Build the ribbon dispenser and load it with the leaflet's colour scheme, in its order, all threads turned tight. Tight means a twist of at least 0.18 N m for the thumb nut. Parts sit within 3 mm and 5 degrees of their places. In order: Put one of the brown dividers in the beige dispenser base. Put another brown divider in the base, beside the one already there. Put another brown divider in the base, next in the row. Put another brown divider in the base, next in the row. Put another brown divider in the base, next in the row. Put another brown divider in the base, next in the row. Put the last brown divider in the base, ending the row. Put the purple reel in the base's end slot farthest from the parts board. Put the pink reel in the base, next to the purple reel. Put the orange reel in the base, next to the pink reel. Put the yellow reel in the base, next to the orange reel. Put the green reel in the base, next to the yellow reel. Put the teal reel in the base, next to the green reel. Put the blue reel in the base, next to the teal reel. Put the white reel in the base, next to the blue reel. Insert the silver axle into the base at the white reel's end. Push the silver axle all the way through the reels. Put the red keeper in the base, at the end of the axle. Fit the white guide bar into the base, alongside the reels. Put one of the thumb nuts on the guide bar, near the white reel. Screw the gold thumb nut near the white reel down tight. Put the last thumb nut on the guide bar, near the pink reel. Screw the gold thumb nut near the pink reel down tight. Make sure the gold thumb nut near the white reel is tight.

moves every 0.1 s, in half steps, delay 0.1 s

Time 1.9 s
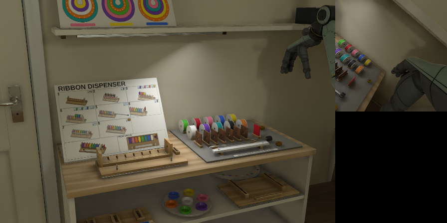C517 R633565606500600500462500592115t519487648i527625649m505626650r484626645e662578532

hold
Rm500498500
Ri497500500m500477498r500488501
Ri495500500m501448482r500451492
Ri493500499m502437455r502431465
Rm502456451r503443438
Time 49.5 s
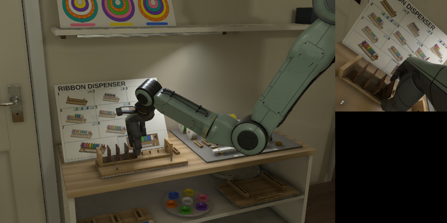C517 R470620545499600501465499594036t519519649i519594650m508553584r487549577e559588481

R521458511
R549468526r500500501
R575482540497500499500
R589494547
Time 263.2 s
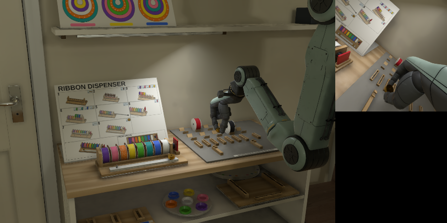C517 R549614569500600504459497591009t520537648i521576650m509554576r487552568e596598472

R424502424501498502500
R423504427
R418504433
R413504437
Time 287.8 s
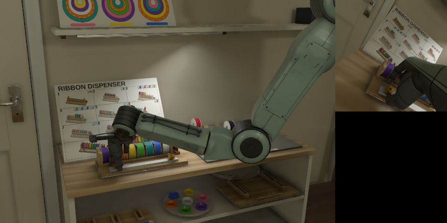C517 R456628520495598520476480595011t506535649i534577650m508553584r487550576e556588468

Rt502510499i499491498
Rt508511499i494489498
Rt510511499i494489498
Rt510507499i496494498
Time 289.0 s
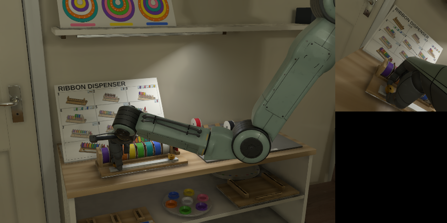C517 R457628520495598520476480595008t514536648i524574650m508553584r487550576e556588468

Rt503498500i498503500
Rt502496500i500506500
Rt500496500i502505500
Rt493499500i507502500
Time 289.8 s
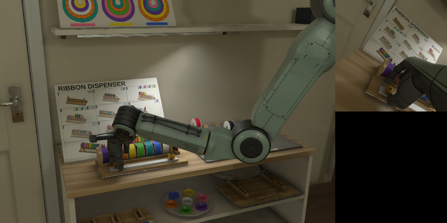C517 R456628520495598520476480595010t505535649i534576650m508553584r487550576e555588468

Rt507511499i496490498
Rt509511499i493489497
Rt510507500i495494498
hold
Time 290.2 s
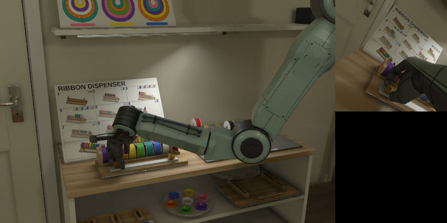C517 R457628520495598520476480595000t503543648i535567650m508553584r487550576e556588468

Rt512506499i496495498
Rt512507498i495495497
Rt513507498i494494497
Rt513508497i493494496
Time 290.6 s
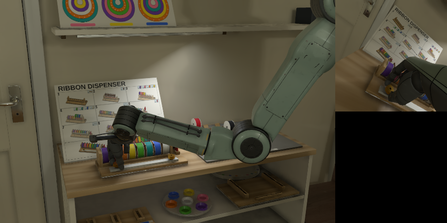C517 R457628520495598520476480595003t508540649i531571650m508553584r487550576e556588468

Rt513509497i494492497
Rt512510497i495491497
Rt510511497i497490497
Rt504499500i497502500
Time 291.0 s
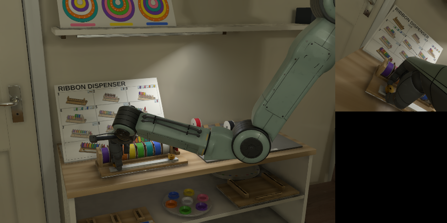C517 R457628520495598520476480595009t516536648i523575650m508553584r487550576e556588468

Rt502496500i499505500
Rt501496500
Rt496498500i505503500
Rt489502500i511499500
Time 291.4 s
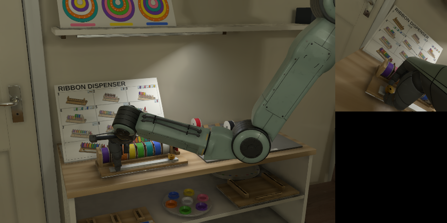C517 R456628520495598520476480595015t519532649i521580650m508553584r487550576e555588468

Rt485507500i515494500
Rt486509500i512492500
Rt495509499i505491499
Rt504510499i498490498
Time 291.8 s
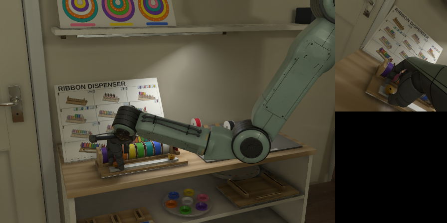C517 R456628520495598520476480595005t501539649i538573651m508553584r487550576e556588468

Rt509511499i494489497
R500500500t511507500
Ri495494498
Rt511506499i495495498
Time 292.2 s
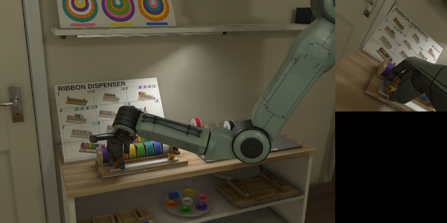C517 R457628520495598520476480595000t504543648i535567650m508553584r487550576e556588468

Rt511506498i494495497
Rt512507498i494494497
Rt513508498i494494497
Rt513509497i494493497
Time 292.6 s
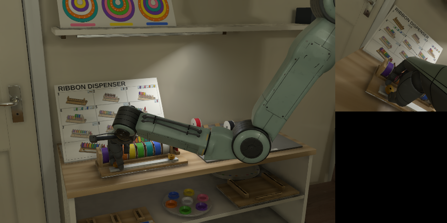C517 R457628520495598520476480595005t509539648i529572650m508553584r487550576e556588468

Rt512510497i494491497
Rt511511497i496490497
Rt505499500i497501500
Rt503497500i499503500
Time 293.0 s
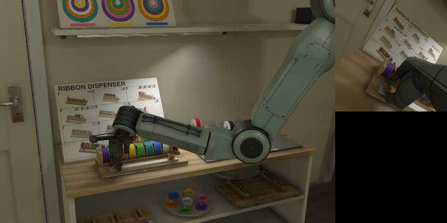C517 R457628520495598520476480595009t516536649i521575650m508553584r487550576e556588468

Rt501496500i500505500
Rt498497500i503503500
Rt492500500i509500500
Rt486505500i514495500
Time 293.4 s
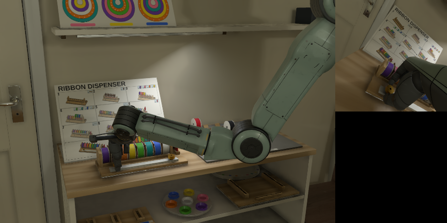C517 R456628520495598520476480595015t518532649i522580651m508553584r487550576e556588468

Rt485509500i514492500
Rt491509499i508492499
Rt500509499i500491498
Rt507510499i494490497
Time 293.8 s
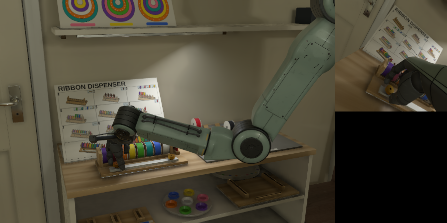C517 R457628520495598520476480595004t502539649i538572650m508553584r487550576e556588468

Rt510511499i494489497
Rt510507500i496494499
Rt511506499i496495498
Rt511506499i495495498
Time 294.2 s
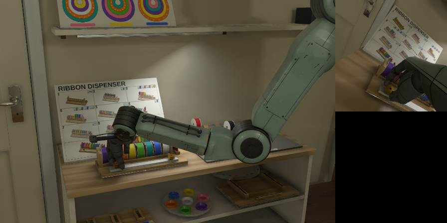C517 R457628520495598520476480595000t504542649i535568650m508553584r487550576e556588468

Rt512507498i494495497
Rt512507498i493494497
Rt513508498i494493497
Rt512509497i494492497
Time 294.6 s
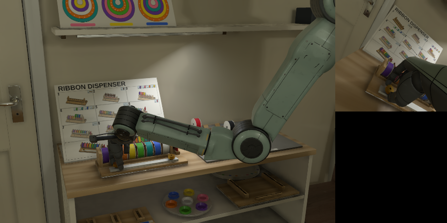C517 R457628520495598520476480595005t509539648i529572650m508553584r487550576e556588468

Rt511510497i495491497
Rt510511497
Rt504498500i498502500
Rt502496500i500505500
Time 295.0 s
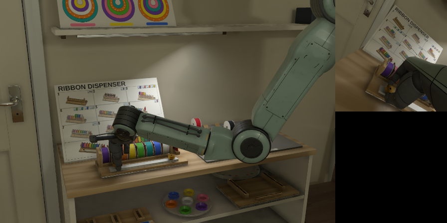C517 R457628520495598520476480595010t518536649i521575650m508553584r487550576e556588468

Rt500496500i501505500
Rt494498500i506502500
Rt487503500i512498500
Rt485507500i515493500
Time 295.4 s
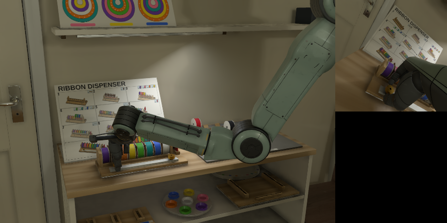C517 R456628520495598520476480595016t517532649i523580650m508553584r487550576e556588468

Rt489509499i511491499
Rt497509499i503491499
Rt504510499i496490498
Rt509511499i494489497
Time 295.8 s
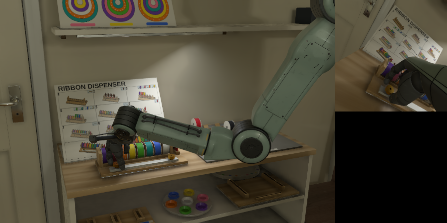C517 R457628520495598520476480595001t502541648i537569650m508553584r487550576e556588468

Rt510508500i495493498
Rt510507500i496494498
Rt510506499i495495498
Rt512507498i495495497
